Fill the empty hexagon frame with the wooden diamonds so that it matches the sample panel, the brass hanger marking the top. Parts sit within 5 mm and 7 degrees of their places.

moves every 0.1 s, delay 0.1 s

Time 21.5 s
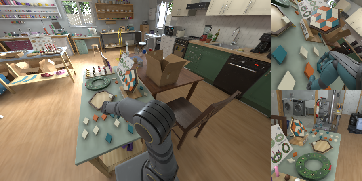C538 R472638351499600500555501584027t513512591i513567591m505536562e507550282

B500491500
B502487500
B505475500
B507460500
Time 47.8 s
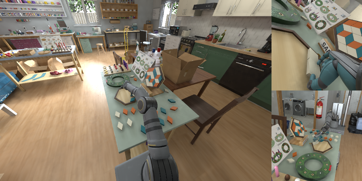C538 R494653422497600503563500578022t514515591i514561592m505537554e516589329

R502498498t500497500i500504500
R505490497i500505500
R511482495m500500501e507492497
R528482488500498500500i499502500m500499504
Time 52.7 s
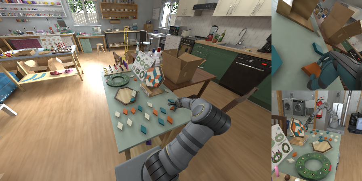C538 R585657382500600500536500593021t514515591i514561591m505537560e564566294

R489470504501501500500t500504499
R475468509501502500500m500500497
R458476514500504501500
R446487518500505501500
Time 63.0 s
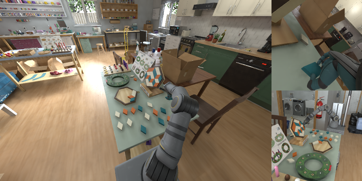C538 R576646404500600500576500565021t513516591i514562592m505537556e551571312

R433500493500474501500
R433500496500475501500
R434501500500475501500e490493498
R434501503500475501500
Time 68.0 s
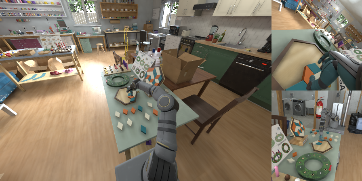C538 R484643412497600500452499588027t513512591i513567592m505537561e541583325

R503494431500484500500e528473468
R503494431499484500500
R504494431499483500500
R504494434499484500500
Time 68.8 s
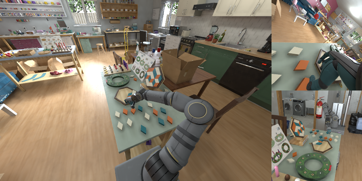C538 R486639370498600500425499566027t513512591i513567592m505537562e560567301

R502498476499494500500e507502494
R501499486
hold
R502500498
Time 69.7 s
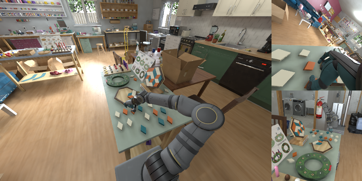C538 R486638362499600499421499561027t513512591i513567592m505537562e565568296

B494458501
B492447501
B491439501
B490435500
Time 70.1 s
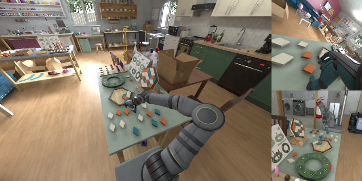C538 R486638362498600499421499561027t513512591i513567592m505537562e562568295

B489435500
B490438501
B492445501
B494455501
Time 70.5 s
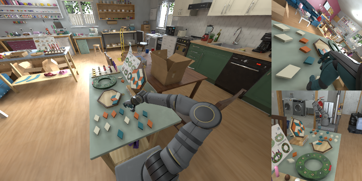C538 R483638363498600499421499561027t513512591i513567592m505537562e558568298

B496469500
B498484500
B500491500
B501485500
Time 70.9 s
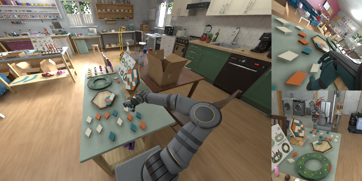C538 R483638363498600499421499561027t513512591i513567592m505537562e560568298

B503471500
B505456499
B507445499
B507437499
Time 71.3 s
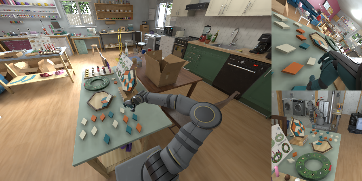C538 R484638363499600500421499561027t513512591i513567592m505537562e561567299

B507433499
B507433499
B508436499
B508444498
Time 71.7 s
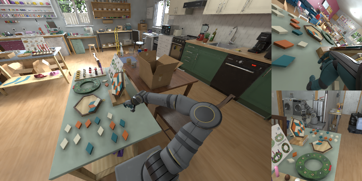C539 R482639362498600499421499561027t513512591i513567592m505537562e556568293

B505456499
B503470499
B501485500
hold
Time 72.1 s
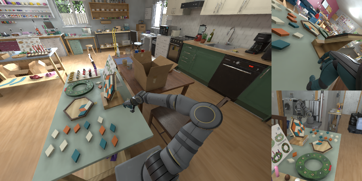C538 R482638362498600499421499561027t513512591i513567592m505537562e558567296

hold
hold
hold
hold
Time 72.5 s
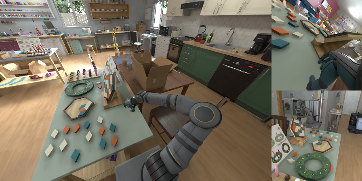C538 R483638363498600499421499561027t513512591i513567592m505537562e560567298

hold
R499501509500496500500
R498504522500492500500
R496508540501486500500
R495511553501481499500
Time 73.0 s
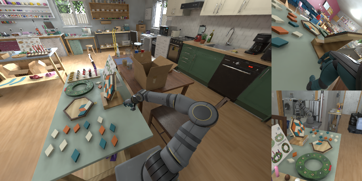C538 R483639367498600499418499557027t513512591i513567592m505537562e561570301

R494513562501478499500
R494515565501477499500
R494516564501477499500
R495516560501479499500
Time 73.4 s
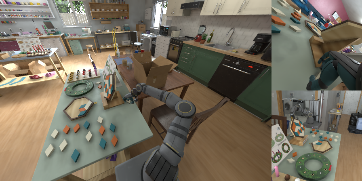C538 R481643388499600499406500534027t513512591i513567592m505537562e557587319

R496519549501482499500
R497522536501487499500
R498521520
R499518509501497500500
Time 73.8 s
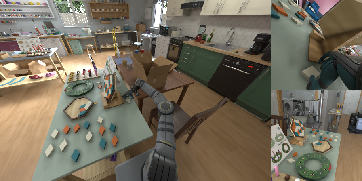C538 R480650404500600499401500514027t513512591i513567592m505537562e540602331

R500511502
R500505500501500500500
hold
hold
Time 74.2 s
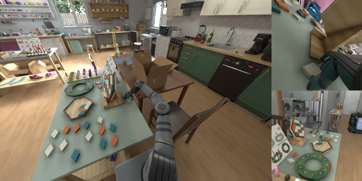C538 R480654405500600500401500513027t513512591i513567592m505537562e537605333

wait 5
R498498499
hold
hold
hold
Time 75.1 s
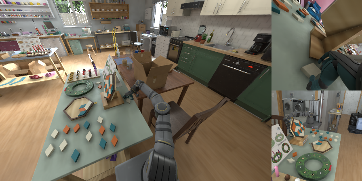C538 R479654405500600500401500513027t513512591i513567592m505537562e536605333

R498500499
R497501499501499500500
R496503499
R498504499
R499506499
R500506499
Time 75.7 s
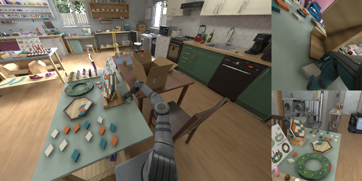C538 R479655406500600500401500512027t513512591i513567592m505537562e536606333

hold
hold
R499500499
hold
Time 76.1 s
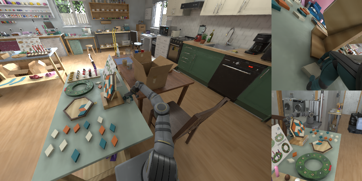C538 R479657406500600500401500512027t513512591i513567592m505537562e536606333

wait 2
Rt500503500i500497500
Rt501505500i501495500
Ri501495500
Rt500503500i500495500
Ri501495500
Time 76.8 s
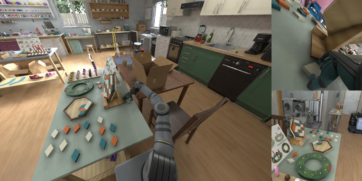C538 R479657406500600500401500512022t514516591i514563592m505537562e536606333

Rt499497500i500499500
Rt500500499i501497498m500500499
Rt500502499i500497498m500500497
R500497499t500504499i500496499
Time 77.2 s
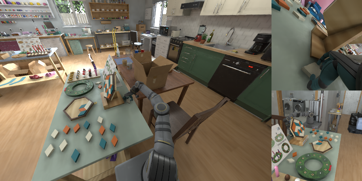C538 R479657406500600501401500512022t513514591i514561592m505537562e536606333

R500487499m500500497
R500475497500501500500i501495499m500500497e502494500
R501463489500505500500e517482493
R502459479500510501500m500500497
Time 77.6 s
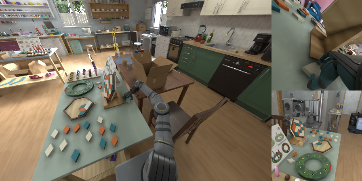C538 R479655406500600501401500512021t514515591i514561592m505537559e536605333

R505465467500517501500
R506477457500522501500
R506487451499524501500m500501498
R506491449499525501500
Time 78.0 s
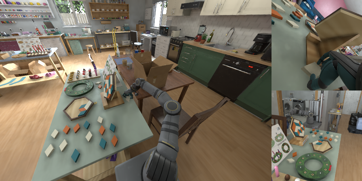C538 R480642397500600501404499529021t513515591i514561592m505537556e549594326

R505491449499524501500
R506492450499524501500e511448453
R505492451499524501500e501449451
R505492453499523501500
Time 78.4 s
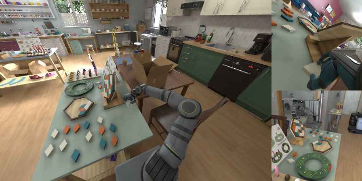C538 R482639381499600501416498555021t513515591i514561592m505538554e558577311

R504493459499520500500
R504495465499517500500
R503497474499513500500
R502498481499509500500
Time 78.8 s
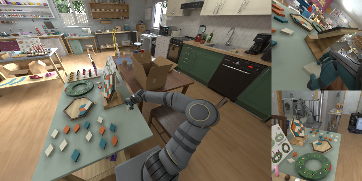C538 R484637368498600501431498572021t513515591i514561592m505538554e554561295

R501498489499505500500
hold
hold
hold
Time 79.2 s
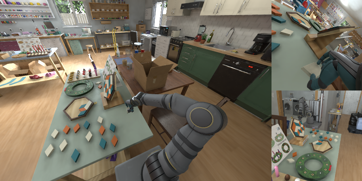C538 R485636362498600500439499579021t513515591i514561592m505538554e551557289

hold
B500501499
B498504498
B496510495
B493516492
